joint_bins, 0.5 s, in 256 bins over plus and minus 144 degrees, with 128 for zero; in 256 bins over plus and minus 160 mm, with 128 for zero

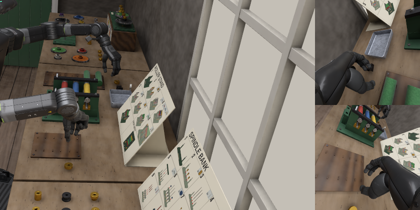R joints 106 56 -82 79 122 -82 -59, 555 -284 90, 0 1 -100, 14 99 1, 36, tips 16 21 124, 24 72 125, 7 72 125, -10 40 66, -21 39 59. L joints 94 69 -66 92 92 -69 -7, 570 372 88, 0 -1 -100, -88 48 -1, 36, tips 15 -21 124, 24 -72 125, 6 -72 125, -10 -40 66, -22 -39 59. Torso joints 147. Base. Camera 869 -1571 918, -1 90 -45, 98 9 15

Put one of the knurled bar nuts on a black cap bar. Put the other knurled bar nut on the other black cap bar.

123 130 129 119 127 128 121 96 128 128 128 128 128 128 128 128 128 128 128 128 128 128 128 124 127 127 121 123 133 132 96 128 128 128 128 128 128 128 128 128 128 128 128 128 128 128 128 128 128 128
